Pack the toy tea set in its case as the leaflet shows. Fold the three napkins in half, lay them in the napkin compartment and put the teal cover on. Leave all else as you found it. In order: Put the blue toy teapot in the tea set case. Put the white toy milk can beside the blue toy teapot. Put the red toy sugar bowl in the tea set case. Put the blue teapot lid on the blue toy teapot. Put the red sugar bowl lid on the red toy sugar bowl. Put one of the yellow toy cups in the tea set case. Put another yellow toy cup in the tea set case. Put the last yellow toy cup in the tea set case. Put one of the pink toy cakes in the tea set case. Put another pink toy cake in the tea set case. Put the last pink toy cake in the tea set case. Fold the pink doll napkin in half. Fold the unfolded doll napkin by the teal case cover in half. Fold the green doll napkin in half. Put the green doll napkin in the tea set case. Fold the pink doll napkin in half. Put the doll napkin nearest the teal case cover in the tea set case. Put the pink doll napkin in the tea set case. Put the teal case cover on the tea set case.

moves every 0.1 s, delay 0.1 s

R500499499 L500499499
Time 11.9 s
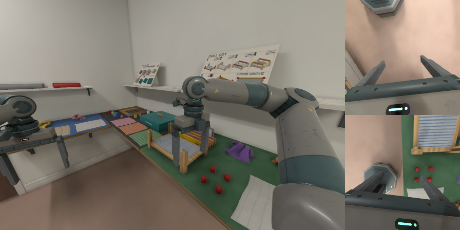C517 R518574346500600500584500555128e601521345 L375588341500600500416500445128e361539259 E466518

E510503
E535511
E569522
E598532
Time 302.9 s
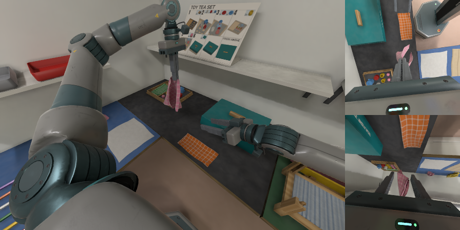C542 R542601347451550571418500443060e641571245 L505566393510599490431500428002e423528370 E538542

hold
hold
hold
R493498504500500500497
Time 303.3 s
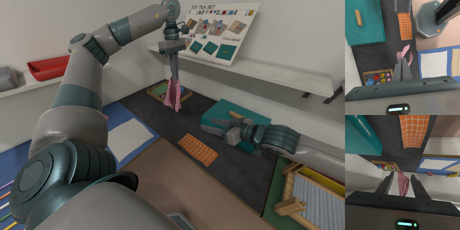C542 R542601347451550571418500443060e641571245 L505566393510599490431500428002e423528370 E538542

R484497510500499500491e490497518
R473496518e482496530
R466495524500498500495
R462494527500497499500
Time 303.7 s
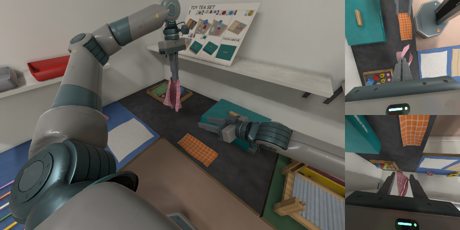C542 R537601351450550571418500443051e638570251 L505566393510599490431500428002e423528370 E538542

R460494528501497500494
R460493528501498500500e468496538
R461494527500498500496
R465495526500498500500
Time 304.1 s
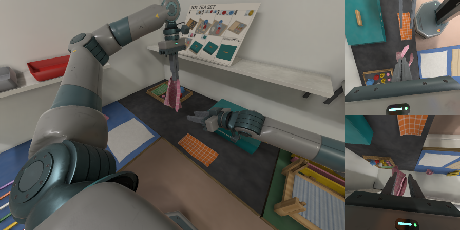C542 R523599361448550569420500440040e627570265 L505567393510599490431500428002e423528370 E538542

R470499522
R479502517501499500500
R486505513
R490506511e487503510
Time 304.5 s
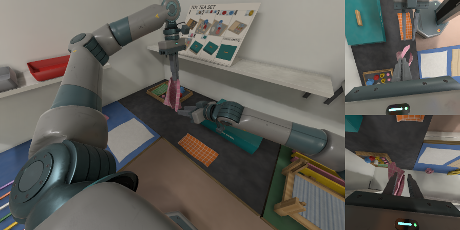C542 R512599370446550568421500438036e617569275 L505567392510599490431500428002e424528369 E538542

R491508510e488503509
R490508510
R491508510
R492506508
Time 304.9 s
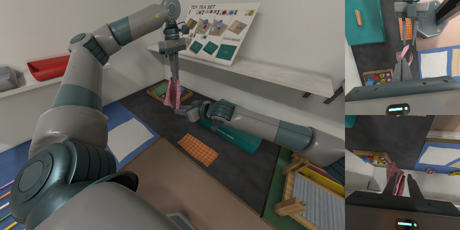C542 R508602375446550568422500438036e613570279 L505566392510599490431500428002e424527370 E538542

R495504505
R497501502
hold
hold
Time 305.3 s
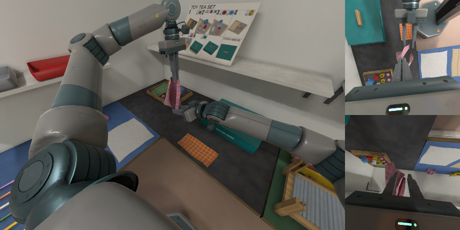C542 R506604378446550568422500438036e610571280 L505566392510599490431500428002e424527369 E538542

hold
R500499499500500500488
hold
hold
hold
